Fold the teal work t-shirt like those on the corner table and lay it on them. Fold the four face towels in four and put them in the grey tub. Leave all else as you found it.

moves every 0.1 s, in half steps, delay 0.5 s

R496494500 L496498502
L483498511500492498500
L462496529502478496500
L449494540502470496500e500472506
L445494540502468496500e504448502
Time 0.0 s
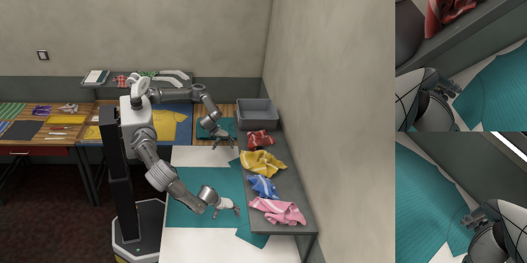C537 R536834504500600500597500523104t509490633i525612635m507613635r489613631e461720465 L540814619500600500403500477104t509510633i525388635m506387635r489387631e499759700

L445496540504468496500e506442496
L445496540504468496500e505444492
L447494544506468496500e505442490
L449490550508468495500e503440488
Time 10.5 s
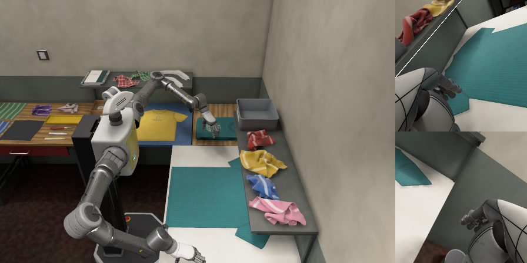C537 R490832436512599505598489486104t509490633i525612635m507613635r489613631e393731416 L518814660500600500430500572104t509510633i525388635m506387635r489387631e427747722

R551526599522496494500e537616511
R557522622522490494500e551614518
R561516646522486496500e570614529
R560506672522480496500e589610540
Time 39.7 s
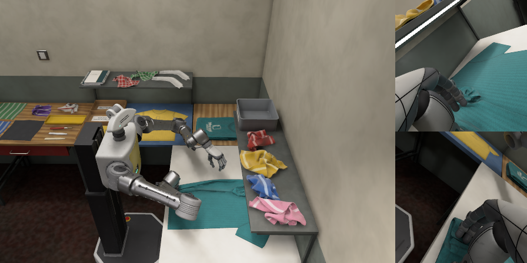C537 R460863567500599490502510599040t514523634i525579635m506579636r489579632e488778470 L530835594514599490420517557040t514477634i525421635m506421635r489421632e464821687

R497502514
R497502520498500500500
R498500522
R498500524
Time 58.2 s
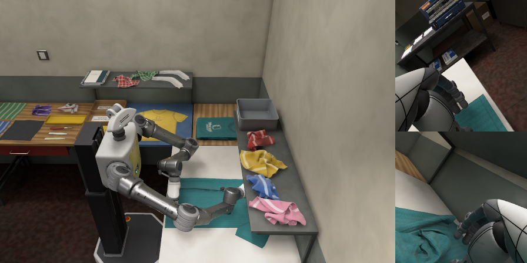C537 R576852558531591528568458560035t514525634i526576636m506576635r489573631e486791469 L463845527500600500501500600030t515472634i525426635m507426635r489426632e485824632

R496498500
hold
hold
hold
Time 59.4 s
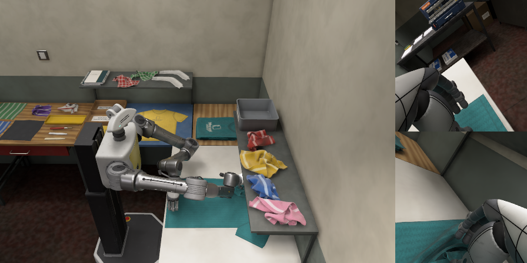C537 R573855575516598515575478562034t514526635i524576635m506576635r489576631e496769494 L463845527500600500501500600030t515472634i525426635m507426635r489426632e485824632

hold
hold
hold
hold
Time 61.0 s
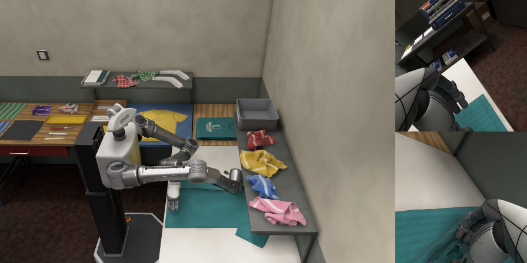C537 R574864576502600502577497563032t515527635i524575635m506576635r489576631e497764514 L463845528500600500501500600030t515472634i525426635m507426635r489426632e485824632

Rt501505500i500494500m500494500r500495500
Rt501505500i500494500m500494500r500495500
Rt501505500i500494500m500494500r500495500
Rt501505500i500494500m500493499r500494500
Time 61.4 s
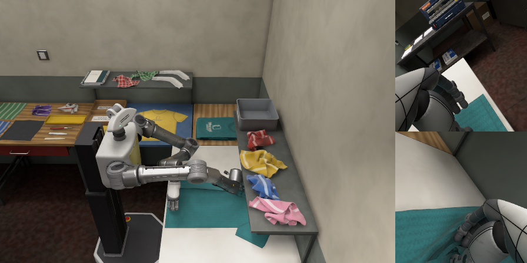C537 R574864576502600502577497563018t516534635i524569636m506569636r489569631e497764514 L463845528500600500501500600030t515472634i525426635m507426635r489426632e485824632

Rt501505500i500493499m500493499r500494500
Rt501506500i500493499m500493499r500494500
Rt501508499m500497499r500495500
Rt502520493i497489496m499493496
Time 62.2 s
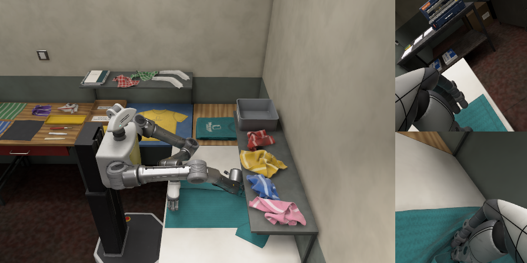C537 R574864576502600502577497563000t517542636i525556636m507556637r489555632e497764514 L463845528500600500501500600030t515472634i525426635m507426635r489426632e485824632

Rt505535482
Rt505535483
Rt504535483
R498496498502500498500t504535483
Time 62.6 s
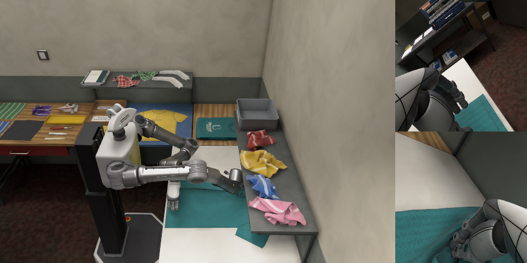C537 R574864576502600502577497563000t518546635i528554636m507556636r489552632e497764514 L463845528500600500501500600030t515472634i525426635m507426635r489426632e485824632

R497486492507500491500t504535483
R497478490511500485500t504535483
R497474488513500485500t504535483
R495474488513500485500t504535483
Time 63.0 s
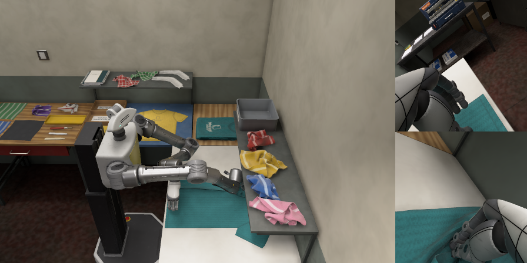C537 R574864576502600502577497563000t518546635i527554636m507555636r489552632e497764514 L463845528500600500501500600030t515472634i525426635m507426635r489426632e485824632

R497474490515500485500t504535483
R497478492513500487500t504535483
R498488494t504535482
Rt504535483
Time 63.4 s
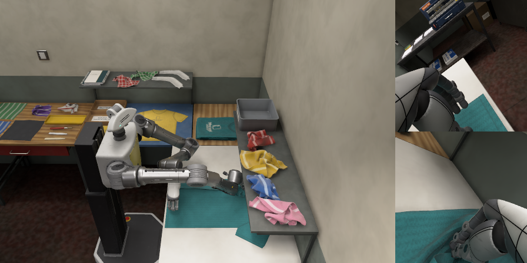C537 R574862575508599506577490563000t518546635i527554636m507555636r489552632e497766506 L463845528500600500501500600030t515472634i525426635m507426635r489426632e485824632

Rt504535483
Rt504535483
Rt504535483
R498498500500500498500t504535483
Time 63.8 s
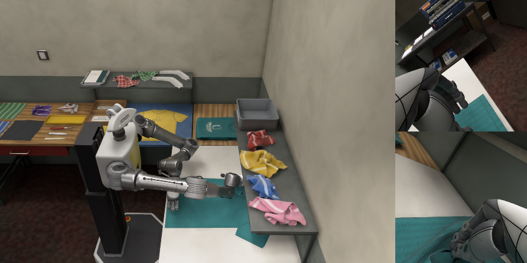C537 R574856574519597515575476561000t518546635i527554636m507555636r489552632e495772492 L463845528500600500501500600030t515472634i525426635m507426635r489426632e485824632

Rt504535483
R499492488506498494500t504535483
R502482470513498485500t504535483
R505482456517498483500t504535483
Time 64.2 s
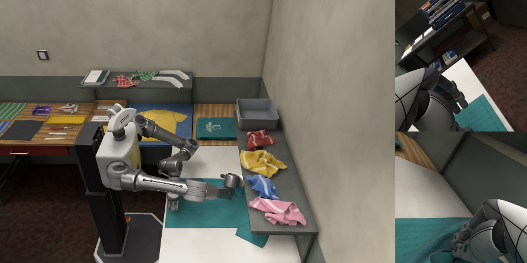C537 R574856573519597516575475561000t518546635i527554636m507555636r489552632e495773491 L463845528500600500501500600030t515472634i525426635m507426635r489426632e485824632

R507488451515496483500t504535483
R509494453513496487500t504535483
R511502453511496489500t504535483
R513506453509496491500t504535483
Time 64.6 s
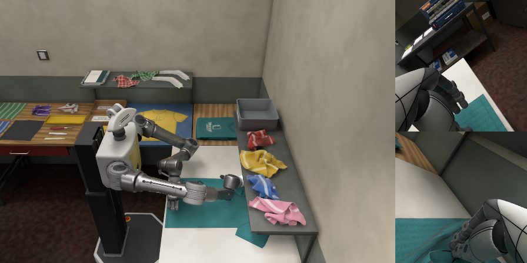C537 R575855572523596519573470561000t518546635i527554636m507555636r489552632e494775488 L463845528500600500501500600030t515472634i525426635m507426635r489426632e485824632

R513508453507496491500t504535483
R511514457507498491500t504535483
R511522461507498491500t504535483
R512526465508496493500t504535483
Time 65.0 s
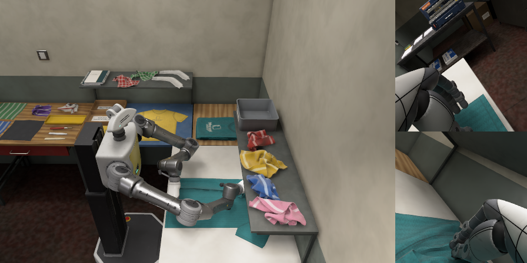C537 R577853562532590529568457559000t518546635i527554636m507555636r489552632e488790473 L463845527500600500501500600030t515472634i525426635m507426635r489426632e485824632

R512528465506496494500t504535483
R512528467506498494500t504535483
R512528467506498494500t504535483
R507518479504498496500t504535483
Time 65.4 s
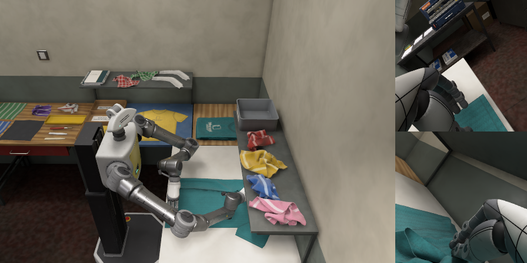C537 R580856553537586534564450558000t518546635i527554636m507555636r489552632e481804467 L463845527500600500501500600030t515472634i525426635m507426635r489426632e485824632

R501506492502500498500t504535483
Rt504535483
Rt504535483
Rt504535483
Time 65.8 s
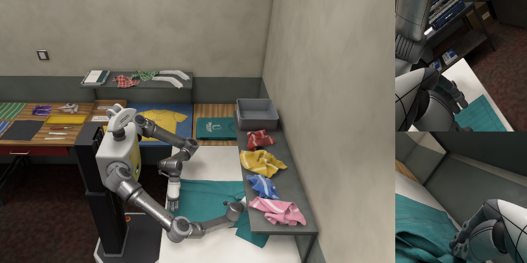C537 R583862545540583539560444558000t518546635i527554636m507555636r489552632e475817468 L463845527500600500501500600030t515472634i525426635m507426635r489426632e485824632

Rt504535483
Rt504535483
R498496504t504535483
Rt504535483
Rt504535483
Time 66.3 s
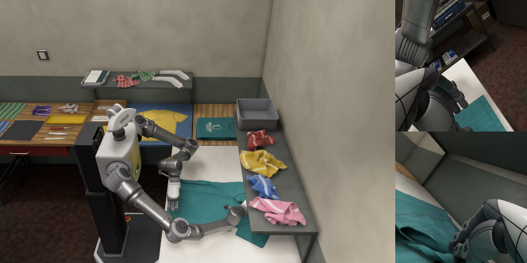C537 R584864543541582540559443557000t518546635i527554636m507555636r489552632e473822470 L463845527500600500501500600030t515472634i525426635m507426635r489426632e485824632

R498498502t504535483
Rt504535483
R497490508502500498500t504535483
R496472522506500494500t504535483
R492458535509500489500t504535483
R491452539511500489500t504535483
R491450541511500489500t504535483
R493450543511500489500t504535483
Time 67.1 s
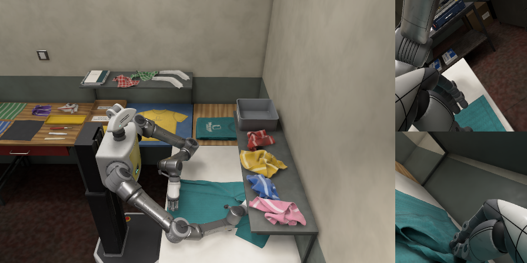C537 R584863543541582540559443557000t518546635i527554636m507555636r489552632e474821470 L463845527500600500501500600030t515472634i525426635m507426635r489426632e485824632

R493454543511500489500t504535483
R493460547509500489500t504535483
R492464551509500489500t504535483
R494468555509500489500t504535483
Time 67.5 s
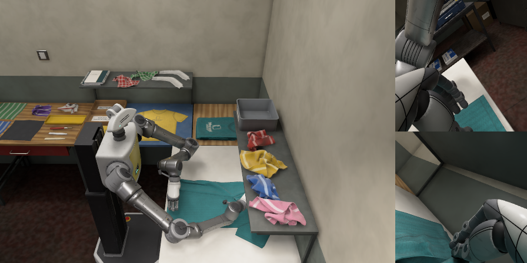C537 R583854550546576546555435553000t518546635i527554636m507555636r489552632e472824471 L463845527500600500501500600030t515472634i525426635m507426635r489426632e485824632

R494470557509500491500t504535483
R494470557507500491500t504535483
R492470557507500491500t504535483
R492470557509500491500t504535483
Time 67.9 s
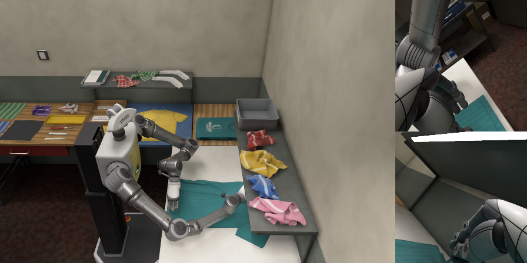C537 R582845560552569551549427548000t518546635i527554636m507555636r489552632e472828475 L463845527500600500501500600030t515472634i525426635m507426635r489426632e485824632

R492470555509500489500t504535483
R495478540t504535483
Rt504535483
R498496504502500498500t504535483
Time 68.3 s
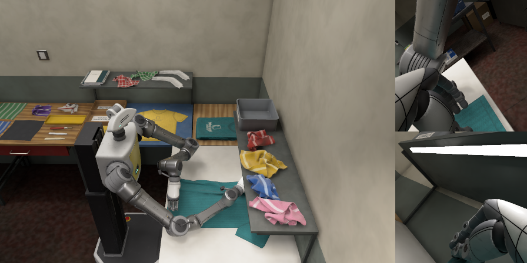C537 R582839572556562555544422543000t518546635i527554636m507555636r489552632e472833484 L463845528500600500501500600030t515472634i525426635m507426635r489426632e485824632

Rt504535483
Rt504535483
Rt504535483
Rt504535483
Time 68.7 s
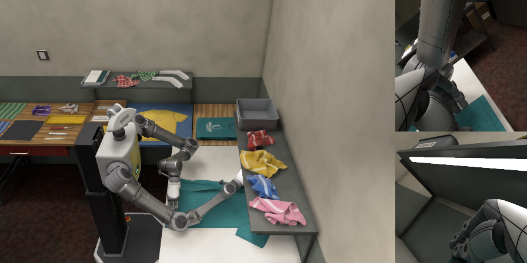C537 R581834582559556558540417540000t518546635i527554636m507555636r489552632e471837494 L463845528500600500501500600030t515472634i525426635m507426635r489426632e485824632

Rt504535483
Rt504535483
Rt504535483
Rt504535483
Rt504535483
Rt504535483
Rt504535483 Le504492506
Rt504535483 Le527448514
Rt504535483 L498498500e550402521
Rt504535483 Le553378518
Rt504535483 Le545372511
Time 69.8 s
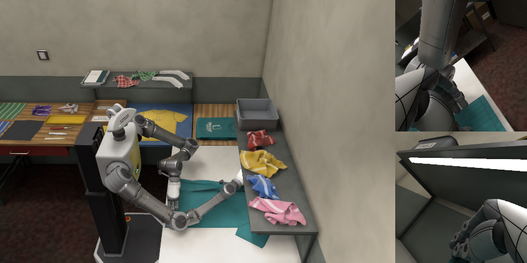C537 R581834582560556558540417539000t518546635i527554636m507555636r489552632e471838496 L463845528500600500501500600030t515472634i525426635m507426635r489426632e485824632

Rt504535483 Le536368503
Rt504535483 Le528370494
Rt504535483 Le517378485
Rt504535483 L498498500500500500500e500498502
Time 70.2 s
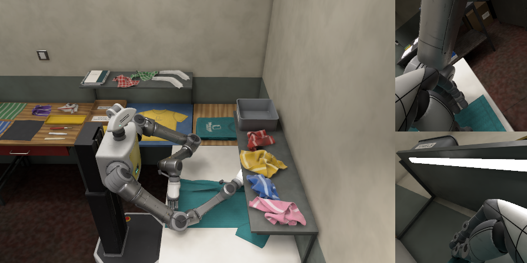C537 R581834582560556558540417539000t518546635i527554636m507555636r489552632e471838496 L463845528501600501501499600030t515472634i525426635m507426635r489426632e490814634

Rt504535483
Rt504535483
Rt504535483
Rt504535483
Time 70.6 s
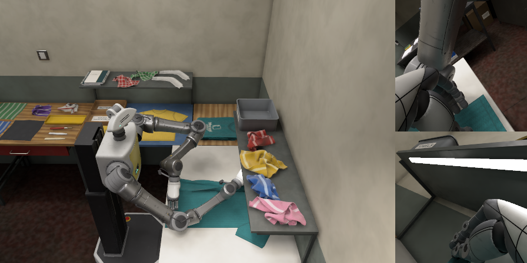C537 R581834582560556558540417539000t518546635i527554636m507555636r489552632e471838495 L463845528501600501501499600030t515472634i525426635m507426635r489426632e498786633

Rt504535483
Rt504535483
Rt504535483
Rt504535483
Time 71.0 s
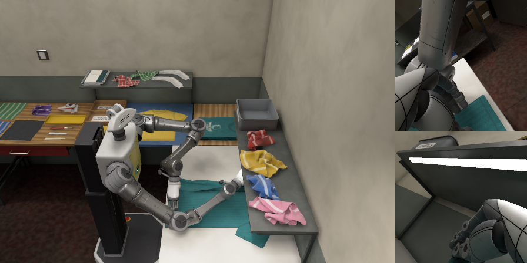C537 R581834582560556558540417539000t518546635i527554636m507555636r489552632e471838495 L463845528501600501501499600030t515473634i525426635m507426635r489426632e498786633

Rt504535483
Rt504535483
Rt504535483
Rt504535483
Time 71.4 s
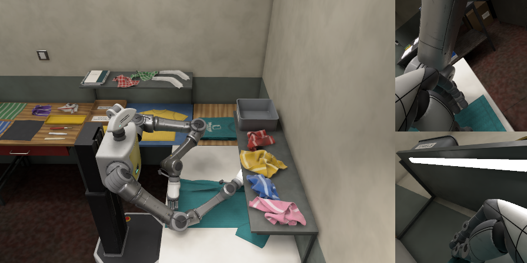C537 R581834582560556558540417539000t518546635i527554636m507555636r489552632e471838495 L463845527501600501501499600030t515473634i525426635m507426635r489426632e498786633

Rt504535483
Rt504535483
Rt504535483
Rt504535483
Rt504535483
Rt504535483
Rt504535483
Rt504535483
Rt504535483
Rt504535483 L500498506
Rt504535483 L509496537498498500500
Rt504535483 L517492569494498500500
Rt504535483 L522488585492496501500
Rt504535483 L522488587494496500500
Rt504535483 L528486582494494500500
Rt504535483 L535484576494492500500
Rt504535483 L539482573494492500500
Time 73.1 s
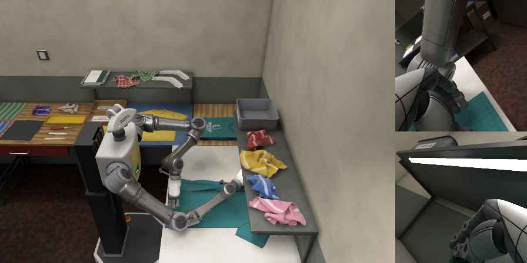C537 R581834582560555558540417539000t518546635i527554636m507555636r489552632e471838495 L465844532501600499500501600030t515472634i525426635m507426635r489426632e498786637

Rt504535483 L541480573496490500500
Rt504535483 L543480573496490498500
Rt504535483 L543480573494490498500e448454580
Rt504535483 L541482573494490500500
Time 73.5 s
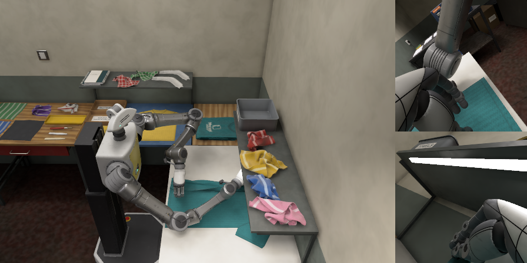C537 R581834582560556558540417539000t518546635i527554636m507555636r489552632e471838495 L471841550501600493496507600030t515473634i525426635m507426635r489426632e493785661

Rt504535483 L539484573494490500500
Rt504535483 L532488578496490498500e440440558
Rt504535483 L522492581496490498500e438432553
Rt504535483 L518494583496490498500e433440549
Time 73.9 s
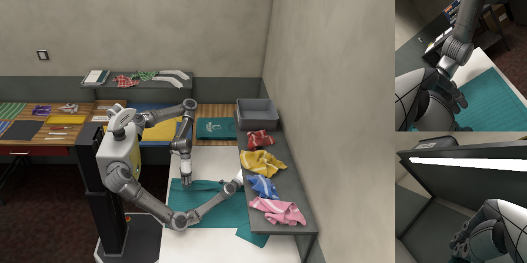C537 R581834582560556558540417539000t518546635i527554636m507555636r489552632e471838495 L481837566502599489489511599030t515473634i525426635m507426635r489426632e483779681

Rt504535483 L518496583494490498500e431452545
Rt504535483 L520496583494492498500e433456539
Rt504535483 L520496583496492500500
Rt504535483 L520494583496490500500
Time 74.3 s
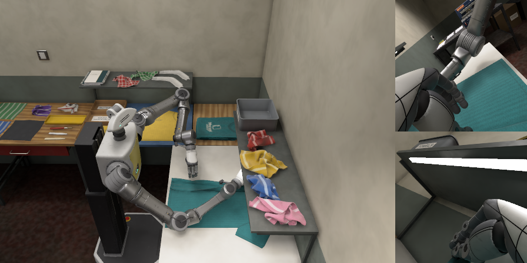C537 R581834582560556558540417539000t518546635i527554636m507555636r489552632e471838495 L489834583503599484482516597030t515473634i525426635m507426635r489426632e470768697

Rt504535483 L520494581496490498500
Rt504535483 L519496573498492498500e459462509
Rt504535483 L517496565498494500500e459494517
Rt504535483 L510496549498496500500e467506516
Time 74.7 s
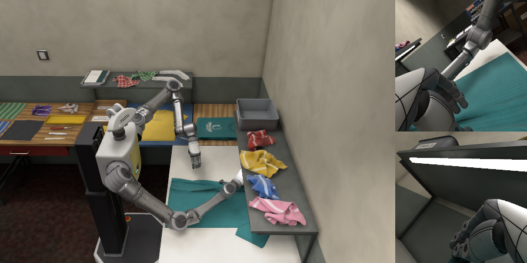C537 R581834582560556558540417539000t518546635i527554636m507555636r489552632e471838496 L494833601506598479476521595030t515473634i525426635m507426635r489426632e454757708

Rt504535483 L502496524e490506505
Rt504535483 Le504502500
Rt504535483
Rt504535483
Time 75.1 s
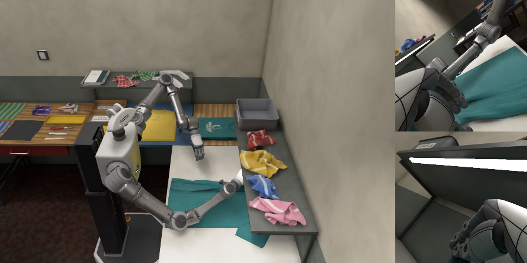C537 R581834582560556558540417539000t518546635i527554636m507555636r489552632e471838495 L499833618509597476469526592030t515473634i525426635m507426635r489426632e442746712

Rt504535483
Rt504535483
Rt504535483 L498498496
Rt504535483 L498498494
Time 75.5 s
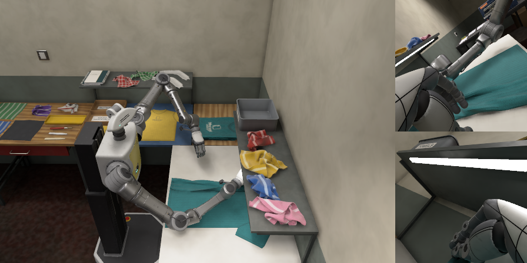C537 R581834582560556558540417539000t518546635i527554636m507555636r489552632e471838495 L500832623509596475468527591030t515473634i525426635m507426635r489426632e437747715

Rt504535483
Rt504535483
Rt504535483
R496496500t504535483
R495490518502500498500t504535483
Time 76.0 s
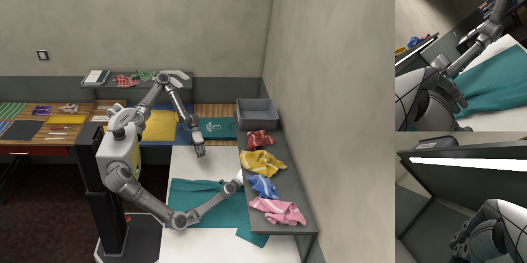C537 R581834582560556558540417539000t518546635i527554636m507555636r489552632e471838496 L500832623509597475468526591030t515473634i525426635m507426635r489426632e437747714

R493482539506500496500t504535483
R492484553t504535483
R494490557502500498500t504535483
R494494557502500498500t504535483
R494496557502502498500t504535483
R494494557t504535483
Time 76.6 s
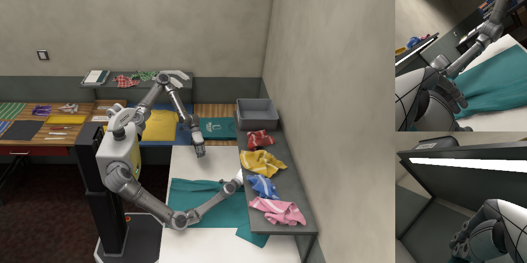C537 R581833584560555558539416539000t518546635i527554636m507555636r489552632e471838497 L500832623509597475468526591030t515473634i525426635m507426635r489426632e437747714

R494494557502500498500t504535483
R494494557t504535483
R494496557502500498500t504535483
R494496557t504535483
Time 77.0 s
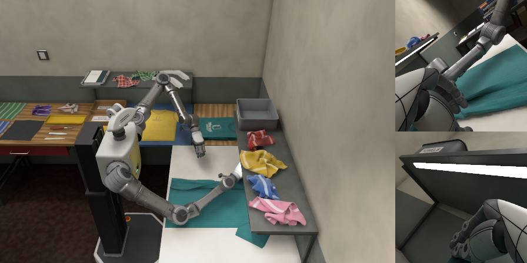C537 R580831596561553560538415537000t518546635i527554636m507555636r489552632e471840508 L500832623509597475468526591030t515473634i525426635m507426635r489426632e437747714

R492496553t504535483
R494494532t504535483
R497496510t504535483
Rt504535483
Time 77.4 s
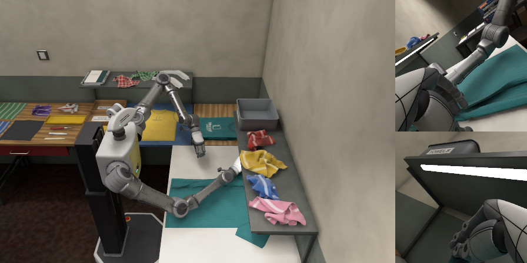C537 R580830609561551560537414536000t518546635i527554636m507555636r489552632e470840521 L500832623509597475468526591030t515473634i525426635m507426635r489426632e437747714

Rt504535483
Rt504535483
Rt504535483
R498496496t504535483
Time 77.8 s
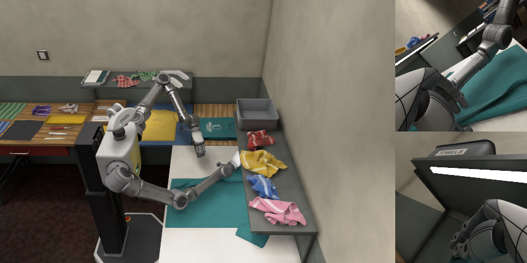C537 R579830620562551560536414535000t518546635i527554636m507555636r489552632e469838533 L500832623509597475468526591030t515473634i525426635m507426635r489426632e437747714

R498494494502500498500t504535483
Rt504535483
Rt504535483
R498498498500500500500t504535483
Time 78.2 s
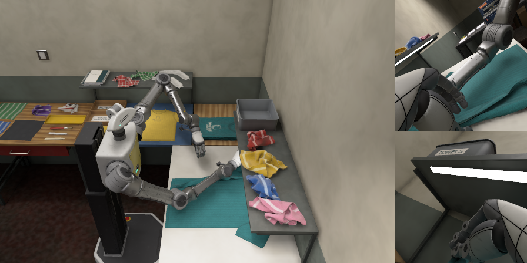C537 R579830620562551560536414535000t518546635i527554636m507555636r489552632e469838533 L500832623509597475468526591030t515473634i525426635m507426635r489426632e437747714

Rt504535483
Rt504535483
Rt504535483
Rt504535483
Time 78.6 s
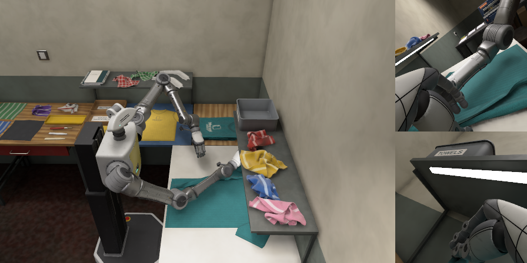C537 R579830620562550560536413535000t518546635i527554636m507555636r489552632e469838533 L500832623509597475468526591030t515473634i525426635m507426635r489426632e437747714

Rt504535483
R499498484t504535483
R499500462498500500500t504535483
R500502446498500502500t504535483
R500504440t504535483
R500504440500500502500t504535483
R500504442t504535483
R502502442498498502500t504535483
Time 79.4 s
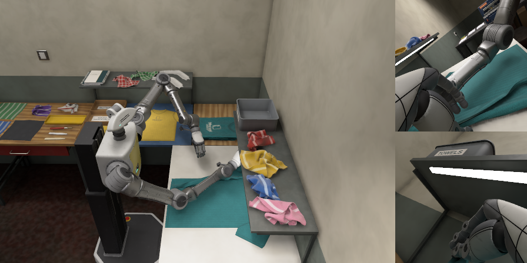C537 R579830619562550560536413535000t518546635i527554636m507555636r489552632e469838532 L500832623509597475468526591030t515473634i525426635m507426635r489426632e437747714

R502506442496498502500t504535483
R502510444496500502500t504535483
R502520448496500504500t504535483
R502524450494500506500t504535483
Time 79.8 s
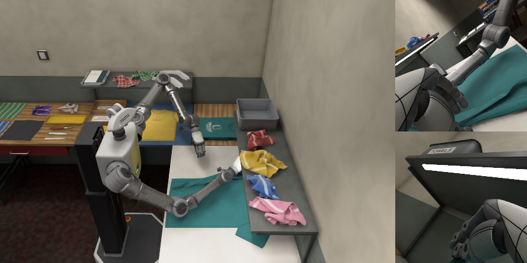C537 R580831607562552559537414536000t518546635i527554636m507555636r489552632e470840519 L500832623509597475468526591030t515473634i525426635m507426635r489426632e437747714

R504526450493500509500t504535483
R505526452492498507500t504535483
R505528452494498506500t504535483
R503528452492500507500t504535483
